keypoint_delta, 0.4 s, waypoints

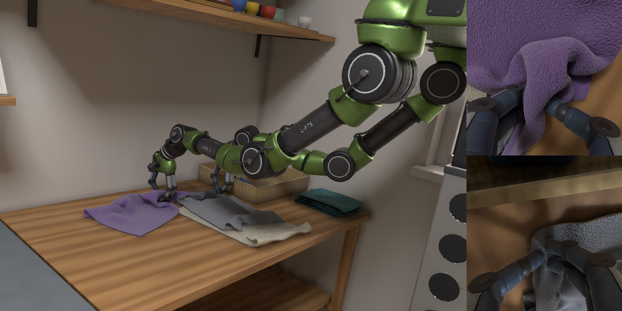R 12 499 1504, -12 99 -8, 70 3 -71, 0, tips 0 -8 143, 12 9 146, -12 9 145. L -185 502 1368, -2 100 0, -87 -1 50, 3, tips 0 5 140, 12 -13 146, -12 -16 147. Base. Camera 533, 3 23 97, 99 -13 0

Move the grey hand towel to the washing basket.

R501501501501500500501500500t500519490i500484492m500483492 L498501498479499511519500488t500520506i500493500m500496500 B500500500
